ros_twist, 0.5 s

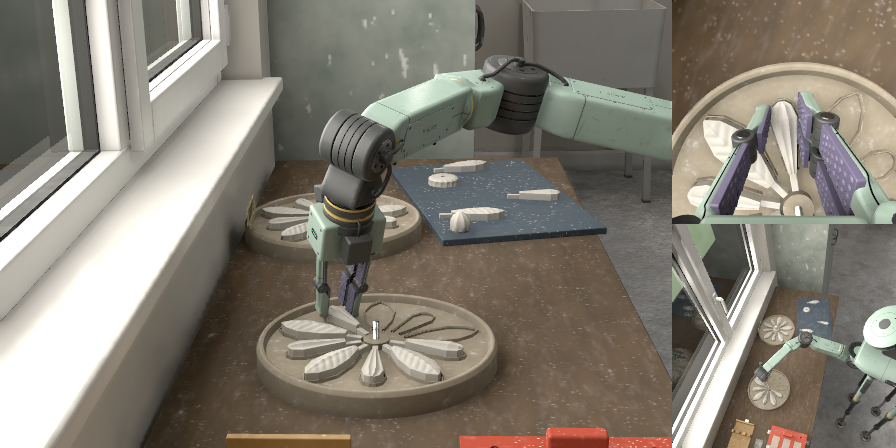R 733 370 51, 24 -26 -93, -74 -68 0, 25. Base. Camera 269 1576 582, 34 -89 -31, -94 -35 -3

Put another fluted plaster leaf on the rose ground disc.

twist: {linear: {x: 0.000, y: 0.000, z: 0.001}, angular: {x: -0.02, y: 0.00, z: 0.00}}
gripper: {position: 0.035}
cmd_vel: {linear: {x: 0.000, y: 0.000}, angular: {z: 0.000}}
